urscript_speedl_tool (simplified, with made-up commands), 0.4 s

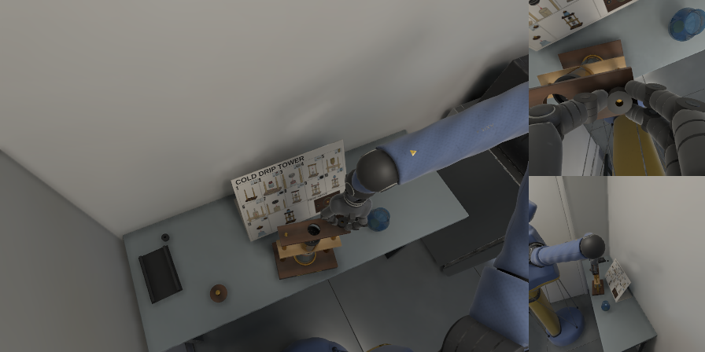R 225 985 352, 0 100 -1, 100 -1 -8, 18, tips 0 -21 176, 15 19 177, -15 21 178. Base. Camera 1342, -1 89 46, 100 1 0

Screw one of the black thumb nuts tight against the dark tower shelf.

speedl(in_tool([0.003, 0.004, 0.000, -0.01, 0.00, 1.78]), a=5)
rq_move(250)
set_thumb([0.000, -0.006, 0.004])
set_index([0.000, 0.001, 0.003])
set_middle([0.000, 0.003, 0.001])
set_base([0.000, 0.000, 0.000])
